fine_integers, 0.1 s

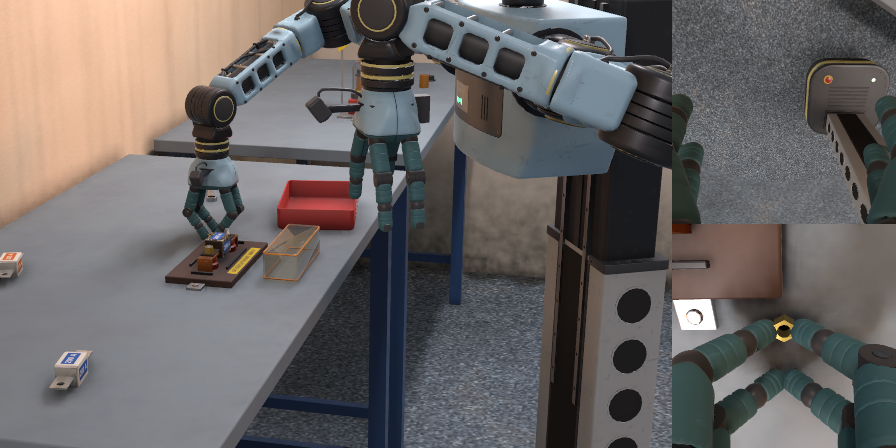R 470 -339 865, 0 1 -100, 89 -46 0, 7, tips 18 -12 131, 19 12 131, -19 6 128, -19 -6 128. L 362 359 1106, 0 0 -100, 0 -100 0, 112, tips 19 66 131, 19 -66 131, -19 -66 131, -19 66 131. Base. Camera 710 1543 1466, -23 -93 -30, -97 24 0
46992,-33926,86451,-26790,-16320,-74,744,1834,-1167,13079,1857,1197,13064,-1857,577,12792,-1857,-607,12771,36185,35919,110583,-31406,-2,30,11170,1855,6610,13105,1857,-6605,13105,-1857,-6606,13105,-1857,6613,13102,0,0,0

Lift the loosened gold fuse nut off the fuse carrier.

46990,-33927,86390,-26800,-16326,-63,0,1834,-867,12979,1857,697,12864,-1857,577,12692,-1857,-607,12671,36176,35915,110586,-31404,-1,14,11170,1855,6610,13105,1857,-6606,13105,-1857,-6606,13105,-1857,6613,13102,-7,-4,-2
